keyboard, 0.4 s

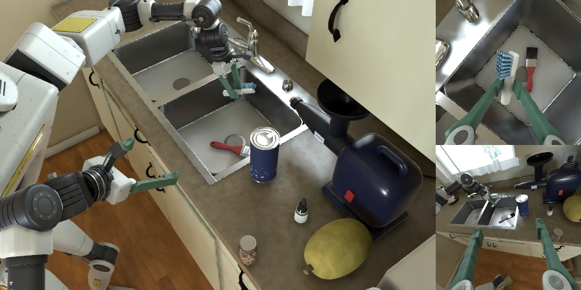R -190 776 579, 48 52 70, 77 13 -63, 124. L 13 1117 1141, 27 96 -10, -42 3 -91, 21. Camera 2066, -4 78 62, 100 5 0

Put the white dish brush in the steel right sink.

L> a18 f13 w3 i1 e1 j3 x21
